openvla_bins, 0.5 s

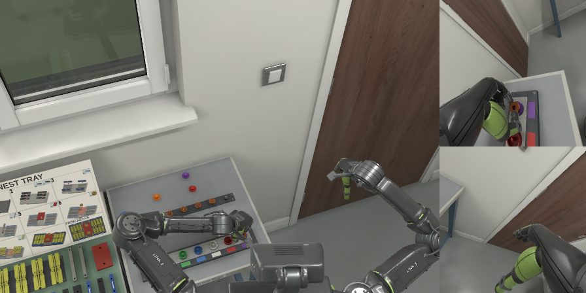R 411 121 1651, 0 62 78, -8 -78 62, 96, tips 15 -12 123, 21 106 124, 4 106 125, -13 107 122, -28 104 102. L 81 315 1765, -1 62 78, -65 59 -48, 8, tips 18 -30 107, 18 -63 108, 6 -44 67, -10 -41 59, -21 -41 53. Base. Camera 2406, 0 -62 -78

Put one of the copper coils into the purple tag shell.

128 128 128 128 128 128 255 128 128 128 128 128 128 128 128 128 128 128 128 128 128 128 128 129 132 128 128 128 11 128 128 128 128 128 128 128 128 128 128 128 128 128 128 128 128 128 128
